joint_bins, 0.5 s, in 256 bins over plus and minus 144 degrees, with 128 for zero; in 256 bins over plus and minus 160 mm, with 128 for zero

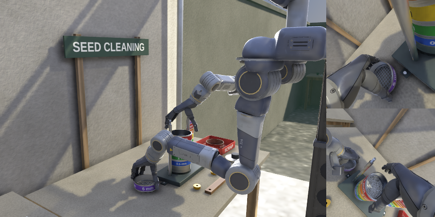R joints 23 72 -88 109 38 -85 70, 453 1 218, 1 0 -100, 97 25 1, 96, tips 15 -19 119, 21 113 120, 3 112 122, -13 113 118, -26 105 102. L joints -7 9 10 89 11 -63 -21, 508 176 24, 0 0 -100, -96 27 0, 96, tips 15 15 122, 22 -106 124, 4 -102 125, -13 -99 122, -27 -95 107. Torso joints 609. Base. Camera -139 1008 561, 55 -81 -21, -83 -56 0

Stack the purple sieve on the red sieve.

130 126 124 145 125 117 139 244 127 137 132 128 117 132 129 119 131 128 119 130 127 118 134 128 128 128 128 128 128 128 232 128 128 128 128 128 128 128 128 128 128 128 128 128 128 128 128 128 128 128
